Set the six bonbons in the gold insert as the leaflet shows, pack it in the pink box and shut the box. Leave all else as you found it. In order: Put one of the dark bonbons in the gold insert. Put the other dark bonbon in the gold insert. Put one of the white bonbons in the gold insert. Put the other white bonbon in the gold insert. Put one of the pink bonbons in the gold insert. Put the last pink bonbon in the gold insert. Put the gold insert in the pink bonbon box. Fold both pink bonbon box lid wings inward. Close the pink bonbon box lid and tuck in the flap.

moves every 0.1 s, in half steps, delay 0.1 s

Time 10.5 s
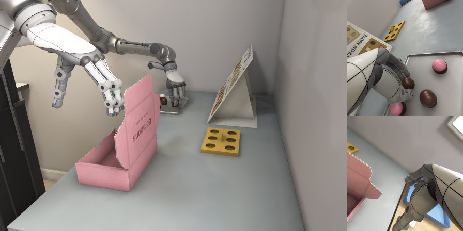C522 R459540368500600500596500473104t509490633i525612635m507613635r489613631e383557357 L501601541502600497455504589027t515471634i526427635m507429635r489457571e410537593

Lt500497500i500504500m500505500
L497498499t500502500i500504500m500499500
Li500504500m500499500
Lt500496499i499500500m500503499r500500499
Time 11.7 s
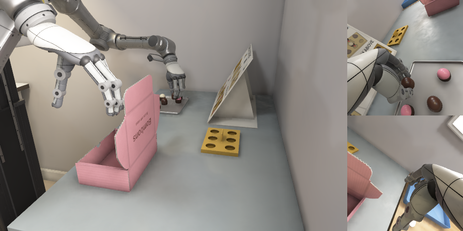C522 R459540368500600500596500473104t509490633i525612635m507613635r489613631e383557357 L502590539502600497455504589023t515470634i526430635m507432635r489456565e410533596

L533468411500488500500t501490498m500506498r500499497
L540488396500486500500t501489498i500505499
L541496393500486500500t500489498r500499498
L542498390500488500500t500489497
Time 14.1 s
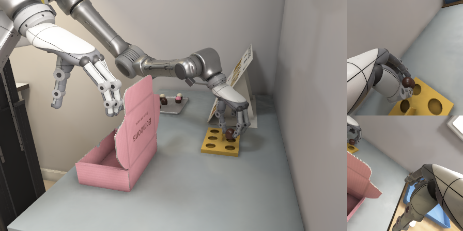C522 R459540368500600500596500473104t509490633i525612635m507613635r489613631e382557357 L544590436502600498424503565022t515470634i526430635m507433635r489453560e458548512

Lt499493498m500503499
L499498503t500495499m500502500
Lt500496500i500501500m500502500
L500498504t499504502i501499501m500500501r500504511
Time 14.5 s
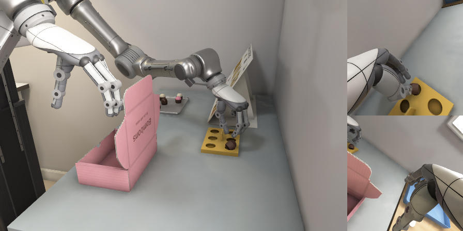C522 R459540368500600500596500473104t509490633i525612635m507613635r489613631e382557357 L544590436503600498424503565011t517462632i525434634m507436634r489453560e458548512

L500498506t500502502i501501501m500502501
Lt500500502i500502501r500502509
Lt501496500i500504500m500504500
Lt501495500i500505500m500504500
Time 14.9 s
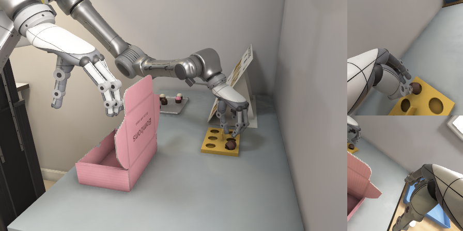C522 R459540368500600500596500473104t509490633i525612635m507613635r489613631e382557357 L544590437503600498424503565010t516463635i526435635m507438635r489457571e458548512

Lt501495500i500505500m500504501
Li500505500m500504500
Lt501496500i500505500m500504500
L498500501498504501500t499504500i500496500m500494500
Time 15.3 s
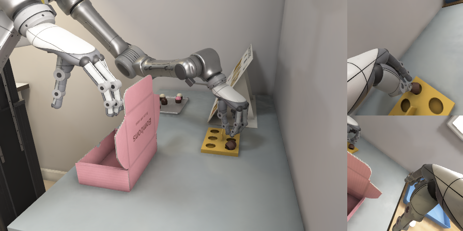C522 R459540368500600500596500473104t509490633i525612635m507613635r489613631e382557357 L544590437503600498424503565000t517458634i526441636m507443635r489457571e458548512

L501500502497510503500t499508500i500491500m500489500
L502502506495516509500t498511500i500488500m500487500
L505502507494522511500t498511500i500489500m500488500
L505504507492526512500t498511500i500489500m500489500
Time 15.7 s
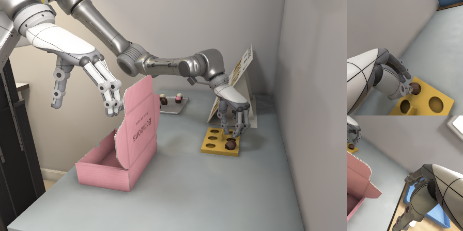C522 R459540368500600500596500473104t509490633i525612635m507613635r489613631e382557357 L544590437498600495429502571018t516466634i526432636m507432635r489457572e460546513

L504504505492526512500t499508500i500492500m500492500
L504502505490524513500
L506502504490524513500t500502500
L506502504492526512500
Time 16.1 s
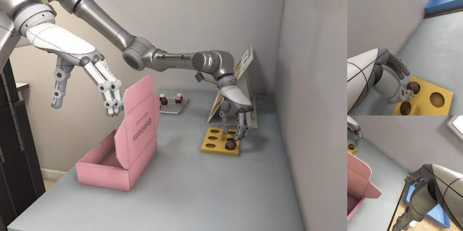C522 R459540368500600500596500473104t509490633i525612635m507613635r489613631e382557357 L545592437489599491443501582037t514475634i526423636m507423635r489457572e466541514

L506502504491526510500
L503502503491522510500
L501500504493518509500
L499498503496512506500
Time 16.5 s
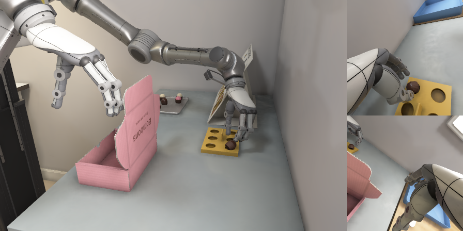C522 R459540368500600500596500473104t509490633i525612635m507613635r489613631e382557357 L546593437479597487458503591037t514476634i526423636m507422635r489457572e472533511

hold
hold
hold
hold
hold
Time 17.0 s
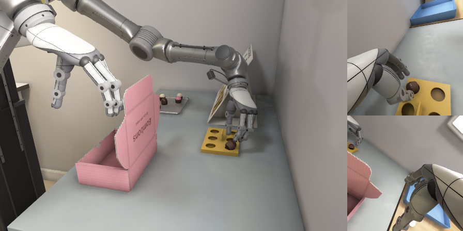C522 R459540368500600500596500473104t509490633i525612635m507613635r489613631e382557357 L546593437477597487461503592037t514476634i526423636m507422635r489457572e474530508

hold
hold
L496498500
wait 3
L496508501
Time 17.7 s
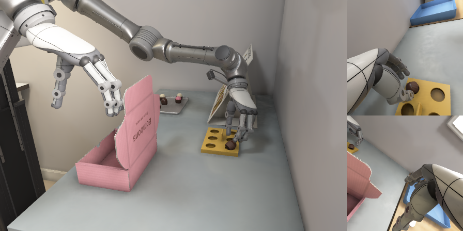C522 R459540368500600500596500473104t509490633i525612635m507613635r489613631e382557357 L546593437477597487461503592037t514476634i526423636m507422635r489457572e474530508

L494520500
L491524499
L493522499i500501500m500501500
L494516500
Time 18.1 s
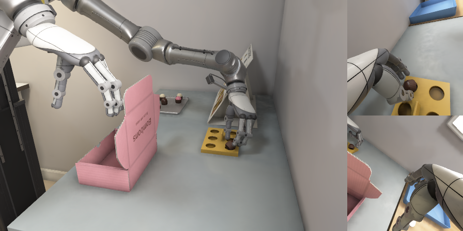C522 R459540368500600500596500473104t509490633i525612635m507613635r489613631e382557357 L545598437477597487461503592037t514476634i526423636m507423635r489457572e473530506

L496508500
L496504501
hold
hold
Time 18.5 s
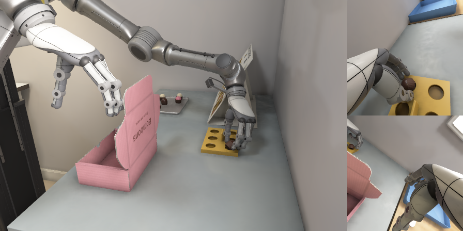C522 R459540368500600500596500473104t509490633i525612635m507613635r489613631e382557357 L545599436477597487461503592036t514476634i526423635m507423635r489457572e473530505

Lt500497500i500502500m500501500
Lt501494500i500505500m500505500
Li500505500
Lt501495500i500505500m500505500
Lt501495500i500505500m500505500
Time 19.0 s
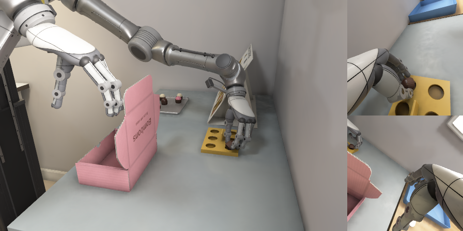C522 R459540368500600500596500473104t509490633i525612635m507613635r489613631e382557357 L545599436477597487461503592026t515471634i526428636m507428635r489457572e473530505

Lt500500499i500506500m500502500
Lt500497499i500502499
Lt501492498i499502499m500502499r500500498
Lt501486497i499503498m500504498r500500497
